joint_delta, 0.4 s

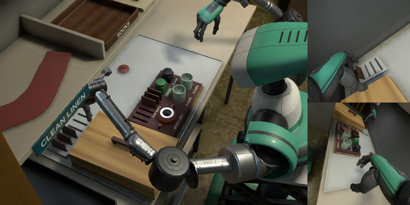R joints -7 80 60 121 116 -89 -23, 412 -322 958, 1 0 -100, 58 82 0, 62, tips 15 8 124, 24 85 125, 6 85 125, -10 40 66, -22 39 59. L joints 126 42 -97 73 84 -66 29, 723 225 922, -1 0 -100, -100 8 1, 50, tips 15 -2 124, 15 -91 125, 6 -43 74, -10 -40 66, -21 -39 59. Torso joints 103. Base. Camera 202 840 1866, 24 -61 -76, -93 -36 0

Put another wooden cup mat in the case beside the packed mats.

R500500500500500499500501t500500500i500500500m500499500r500500500l500500500 L460473515387518532409500t500501500i500500500m500500500r500500500l500500500 B500500500
